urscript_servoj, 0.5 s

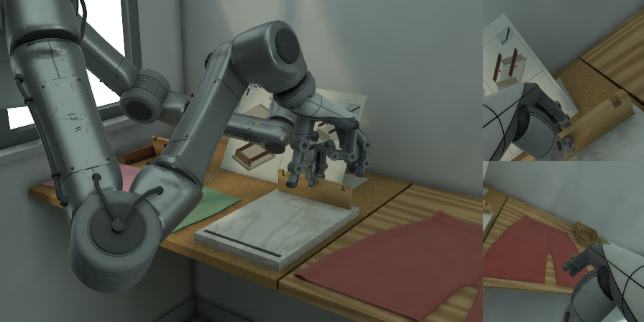R joints 0 45 1 141 35 -94 33, 472 -384 323, 0 0 -100, 100 0 0, 104, tips 9 -10 133, 26 112 135, 7 113 135, -11 44 72. L joints 40 8 -39 51 -5 -63 74, 766 144 78, 2 0 -100, -89 -45 -2, 5, tips 17 -38 134, 26 -60 135, 7 -60 135, -11 -46 60. Torso joints 921. Base. Camera -22 -1187 672, 38 87 -33, 91 -40 -2
servoj([-0.0057, 0.7837, 0.0127, 2.4685, 0.6076, -1.6358, 0.5784]) # right
rq_move(0) # right
set_thumb([0.009, -0.010, 0.133]) # right
set_index([0.026, 0.112, 0.135]) # right
set_middle([0.007, 0.113, 0.135]) # right
set_ring([-0.011, 0.044, 0.072]) # right
servoj([0.7044, 0.1335, -0.6727, 0.8904, -0.0842, -1.0999, 1.2868]) # left
rq_move(242) # left
set_thumb([0.017, -0.038, 0.134]) # left
set_index([0.026, -0.060, 0.135]) # left
set_middle([0.007, -0.060, 0.135]) # left
set_ring([-0.011, -0.046, 0.060]) # left
set_torso([0.921])
set_base([0.000, 0.000, 0.0000])

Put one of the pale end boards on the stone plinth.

servoj([0.7038, 0.1335, -0.6733, 0.8896, -0.0845, -1.0991, 1.2876]) # left
rq_move(232) # left
set_thumb([0.016, -0.035, 0.134]) # left
set_index([0.026, -0.062, 0.135]) # left
set_middle([0.007, -0.062, 0.135]) # left
set_base([0.000, 0.000, -0.0002])
